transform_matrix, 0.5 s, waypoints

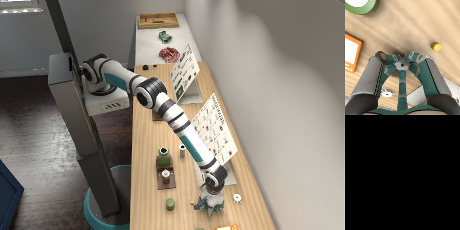R 397 -595 16, 0 0 -100, 54 84 0, 31, tips 0 -23 147, 22 -7 148, 14 19 147, -14 19 147, -23 -7 147. Base. Camera 72 -1038 1059, 24 70 -67, 94 -34 -2
matrix: -0.845 0.535 0.001 0.397 0.535 0.845 0.001 -0.595 0.000 0.001 -1.000 0.016; gripper: 0.031; thumb: 0.000 -0.023 0.147; index: 0.022 -0.007 0.148; middle: 0.014 0.019 0.147; ring: -0.014 0.019 0.147; little: -0.023 -0.007 0.147
base: 0.000 0.000 0.000

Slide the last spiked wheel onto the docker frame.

matrix: -0.845 0.535 0.001 0.397 0.535 0.845 0.002 -0.592 0.000 0.003 -1.000 0.043; gripper: 0.014; thumb: 0.000 -0.010 0.141; index: 0.004 -0.001 0.137; middle: 0.003 0.003 0.137; ring: -0.003 0.003 0.138; little: -0.004 -0.001 0.137
